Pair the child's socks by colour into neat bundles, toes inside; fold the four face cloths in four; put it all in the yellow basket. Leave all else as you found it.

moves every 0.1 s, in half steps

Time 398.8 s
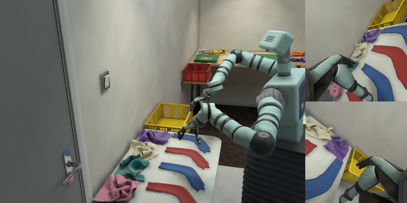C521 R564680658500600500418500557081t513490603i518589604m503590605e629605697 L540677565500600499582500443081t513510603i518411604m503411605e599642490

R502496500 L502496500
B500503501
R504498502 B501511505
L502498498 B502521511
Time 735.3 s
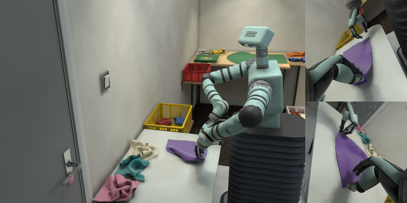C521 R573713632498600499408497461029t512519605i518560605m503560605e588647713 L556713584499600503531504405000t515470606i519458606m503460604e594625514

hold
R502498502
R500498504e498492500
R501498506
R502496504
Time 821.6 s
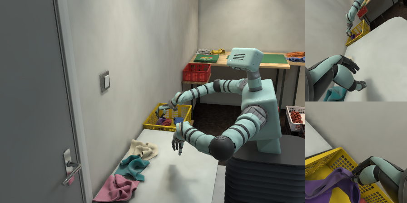C521 R507716718477597507407476528002t511537604i518550606m504553604e610663727 L526700577498600505530505405034t513484605i518438605m503438605e561644486

R483522506
R482522504500500504500
R482524504
R485522506502502504500
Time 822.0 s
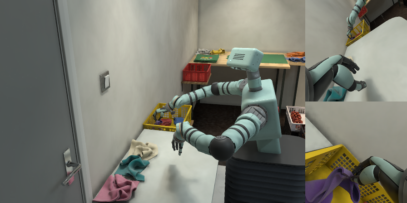C521 R502722719475596507408474528002t511537604i518550606m504553604e607667724 L526700577498600505530505405034t513484605i518438605m503438605e561644486

R488518503
R490514503500500502500
R492510503
hold
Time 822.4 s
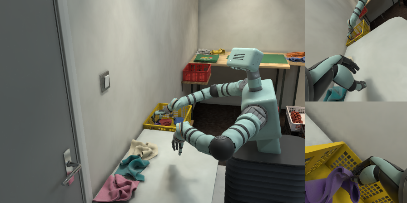C521 R500725720474596508408473529002t511537604i518550606m504553604e604670721 L526700577498600505530505405034t513484605i518438605m503438605e561644486

hold
hold
hold
R508488499
R516476498500498498500
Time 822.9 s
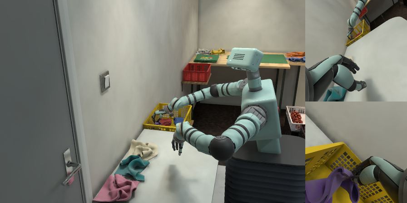C521 R501724720474596508408473528002t511537604i518550606m504553604e605670721 L526700577498600505530505405034t513484605i518438605m503438605e561644486

R524464495500496496500
R528456495499494494500
R530450495497494494500
R530446495497494494500
